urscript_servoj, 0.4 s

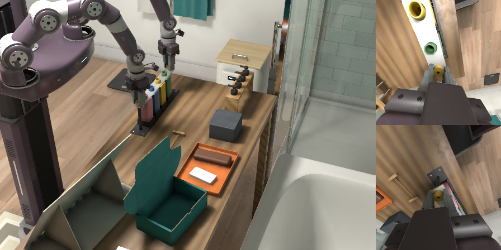R joints -48 48 24 83 0 25 157, 361 145 970, 0 1 -100, -94 34 0, 25. L joints 41 31 46 81 0 21 -158, 358 452 970, 0 0 -100, -90 44 0, 25. Torso joints 877. Base. Camera 1219 -1355 2145, -31 73 -60, 92 39 0
servoj([-0.8355, 0.8329, 0.4112, 1.4419, 0.0066, 0.4348, 2.7455]) # right
rq_move(186) # right
servoj([0.7216, 0.5422, 0.7964, 1.4167, 0.0051, 0.3725, -2.7583]) # left
rq_move(186) # left
set_torso([0.877])
set_base([0.000, 0.000, 0.0000])

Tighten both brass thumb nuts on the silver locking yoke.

servoj([-0.8370, 0.8310, 0.4131, 1.4420, -0.0046, 0.4288, 2.8881]) # right
rq_move(148) # right
servoj([0.7235, 0.5396, 0.8004, 1.4187, 0.0145, 0.3634, -2.8913]) # left
rq_move(148) # left
set_base([0.000, 0.000, 0.0001])
